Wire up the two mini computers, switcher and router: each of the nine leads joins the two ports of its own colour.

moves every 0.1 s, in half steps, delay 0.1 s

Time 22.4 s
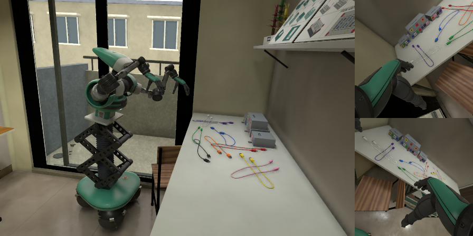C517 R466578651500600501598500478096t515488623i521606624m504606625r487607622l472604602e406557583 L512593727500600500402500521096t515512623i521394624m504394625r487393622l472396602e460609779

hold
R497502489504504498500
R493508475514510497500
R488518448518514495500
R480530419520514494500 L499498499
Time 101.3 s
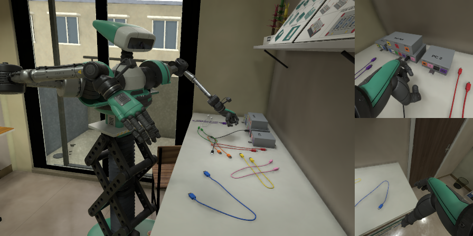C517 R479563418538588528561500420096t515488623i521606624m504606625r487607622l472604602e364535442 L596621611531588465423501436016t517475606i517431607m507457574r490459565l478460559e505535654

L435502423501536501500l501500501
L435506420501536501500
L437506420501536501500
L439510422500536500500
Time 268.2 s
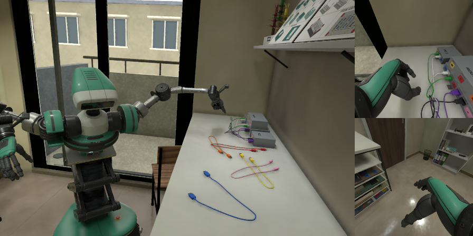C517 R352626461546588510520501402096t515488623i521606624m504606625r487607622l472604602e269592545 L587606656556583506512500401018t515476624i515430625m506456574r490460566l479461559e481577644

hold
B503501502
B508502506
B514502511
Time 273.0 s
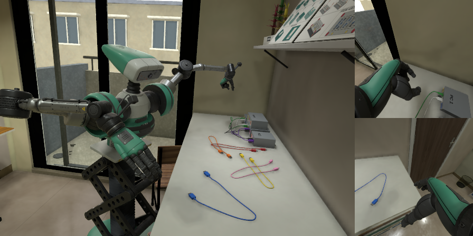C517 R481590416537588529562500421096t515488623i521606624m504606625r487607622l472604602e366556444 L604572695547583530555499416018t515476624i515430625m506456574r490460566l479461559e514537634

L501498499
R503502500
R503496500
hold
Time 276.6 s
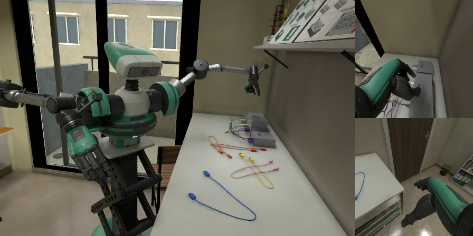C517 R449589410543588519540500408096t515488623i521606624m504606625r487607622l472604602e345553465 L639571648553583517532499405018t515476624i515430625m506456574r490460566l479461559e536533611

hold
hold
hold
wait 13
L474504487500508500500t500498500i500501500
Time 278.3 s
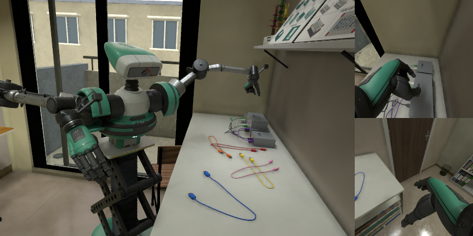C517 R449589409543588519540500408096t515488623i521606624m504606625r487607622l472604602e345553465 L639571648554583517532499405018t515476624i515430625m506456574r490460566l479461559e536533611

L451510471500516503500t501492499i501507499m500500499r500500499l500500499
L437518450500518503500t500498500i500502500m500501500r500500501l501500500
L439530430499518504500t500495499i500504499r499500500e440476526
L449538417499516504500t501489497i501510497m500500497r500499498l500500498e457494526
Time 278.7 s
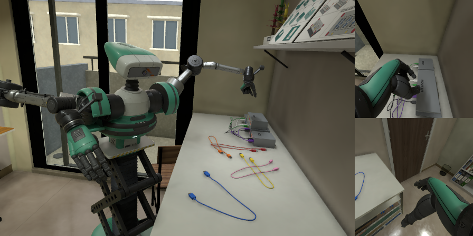C517 R449589410543588519540500408096t515488623i521606624m504606625r487607622l472604602e345553465 L632573644554583514525500403011t516472624i516434625m506456574r490460565l479461559e525527616

L461544412499514504500t500499500i500501500m500499500r500499500l499500500e474508525
L470546409497512503500t499506501i499496501r500500501l500500501e491514522
L472546409499512501500t499508502m500500502e502510510
L477550410500512503500i499497501
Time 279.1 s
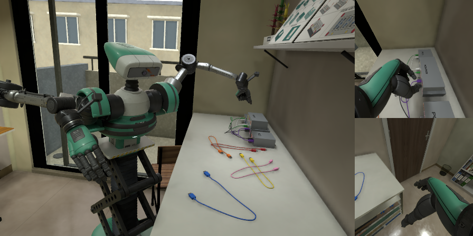C517 R449589409543588519540500408096t515488623i521606624m504606625r487607622l472604602e345553465 L621583624554584506512499401008t515469623i516436625m506456574r490459565l478461559e519527621

L481554412500512503500
L488556413500512503500
L494560415500512503500
L500566418497512503500
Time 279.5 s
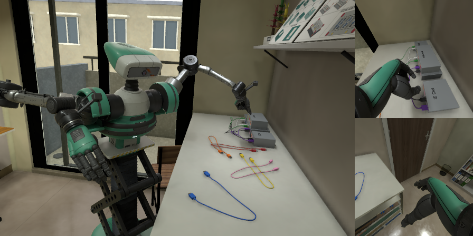C517 R449589409543588519540500408096t515488623i521606624m504606625r487607622l472604602e345553465 L617593607553585503505500400013t515473624i515433626m506456574r490460566l479461560e523529619

L507568422497512503500
L516572427500514503500
L524576435500514503500
L533578446499512501500
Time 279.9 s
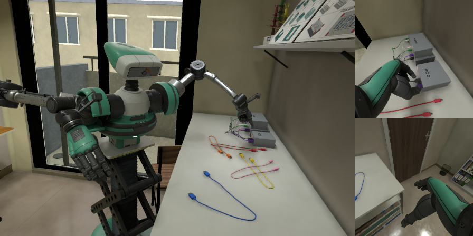C517 R449589410543588519540500408096t515488623i521606624m504606625r487607622l472604602e345553465 L618609587551586497494500400013t515473624i515433626m506456574r490460566l479461560e535536615

L541578459500512500500
L542568476500510500500
L535550489500508500500
L521526495
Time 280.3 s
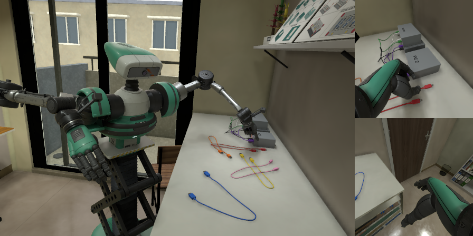C517 R449589409543588519540500408096t515488623i521606624m504606625r487607622l472604602e345553465 L626626577549587494486500401013t515473624i515433626m506456574r490460566l479461560e546550611

L507506498499502499500
hold
L500498500
L501504501
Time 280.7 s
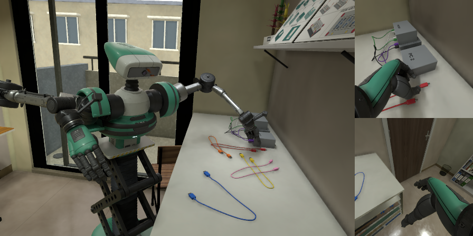C517 R449589409543588519540500408096t515488623i521606624m504606625r487607622l472604602e345553465 L628629576549587492484500401013t515473624i515433626m506456574r490460566l479461560e547553610

L510518498500502500500
L518532495
L520536496500502500500
L518532495500504500500
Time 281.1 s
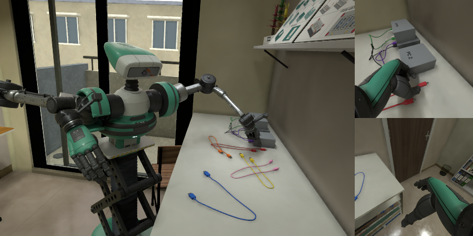C517 R449589410543588519540500408096t515488623i521606624m504606625r487607622l472604602e345553465 L630633576549587492483500401013t515473624i515433626m506456574r490460566l479461560e549555609

L514526497
L511520500500502500500
L508512500
L504508498
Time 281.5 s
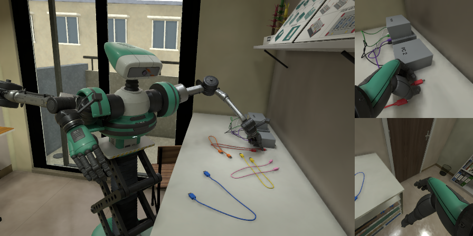C517 R449589409543588519540500408096t515488623i521606624m504606625r487607622l472604602e345553465 L634639575549587491481500402013t515473624i515433626m506456574r490460566l479461560e552556605

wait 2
L501502501
hold
Lt500496500i500503500
Lt500494500i500505500
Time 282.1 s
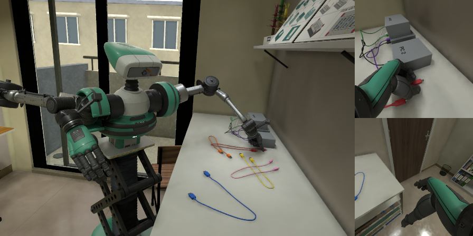C517 R449589409543588519540500408096t515488623i521606624m504606625r487607622l472604602e345553465 L634640575549587490481500402013t515473624i515434626m506456574r490460566l479461560e552556604

Lt500494500i500506500
L500500500t500495500i501506500
Lt500499500i500503500
Lt500495498i501506498m500500499r500500499l500500499
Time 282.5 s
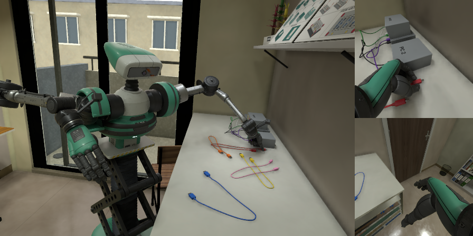C517 R449589409543588519540500408096t515488623i521606624m504606625r487607622l472604602e345553465 L634640575549587490481500402003t515466625i516440626m506457574r490460566l479461560e552556604

Lt500490497i501510497m500500497r500500497l500500497
Lt500492498l501500497
Lt500496499i500504499m500500497r500500497
L500500500i501504499m500500497r500500497l501499498
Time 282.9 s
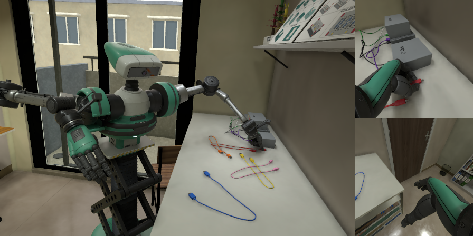C517 R449589409543588519540500408096t515488623i521606624m504606625r487607622l472604602e345553465 L634640575549587490481500402000t515465624i516442625m506456572r490460563l479461557e552556604

Lm500500497
Lm500500497r500499498l500499498
hold
hold
hold
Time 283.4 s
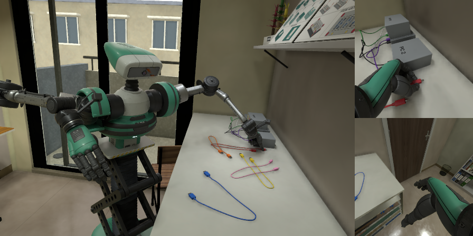C517 R449589409543588519540500408096t515488623i521606624m504606625r487607622l472604602e345553465 L634640575549587490481500402001t515465624i516442626m506456567r490459560l479460554e552556604

hold
L500498500
L500492500
L496484502
L478470507
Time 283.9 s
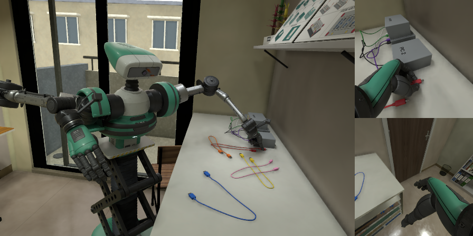C517 R449589409543588519540500408096t515488623i521606624m504606625r487607622l472604602e345553465 L634639575549587491481500402001t515465624i516442626m506456567r490459560l479460554e552556604

L455458510
L438452517t501495499i500505498m500500499r500499499e461464545
L433450528t502493499i501507498l500500499e453430530
L432448546t502492498i501508498m500499498r500499498l500499498e441406519
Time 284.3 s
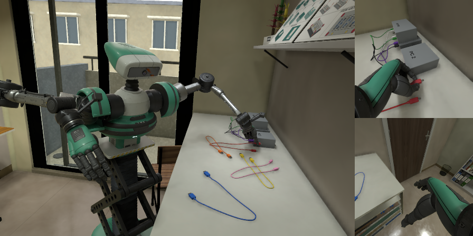C517 R449589410543588519540500408096t515488623i521606624m504606625r487607622l472604602e345553465 L624630578549586490481500402001t515465624i516442625m506456567r490458560l479460554e546553612

L434452562t501491497i501508497m500500497r499499498e430406517
L439456577500498500500m500500497r499499498l500499498
L447462587500496500500t501492497m500500498r500499498
L458470595i501509497m500499499
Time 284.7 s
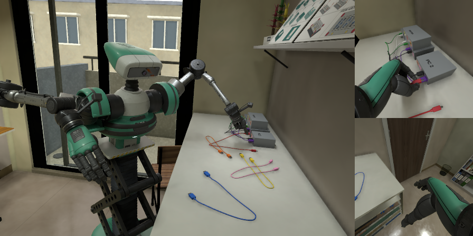C517 R449589409543588519540501408096t515488623i521606624m504606625r487607622l472604602e345553465 L612621590550586490481500402000t516464624i516442625m507456564r490457557l478459552e532534617

L470478600t502490497i502510497e430464520
L483486604500498500500e435496538
L490494605501496499500t501490497e448508539
L498504608t501491497m500500499e465506523
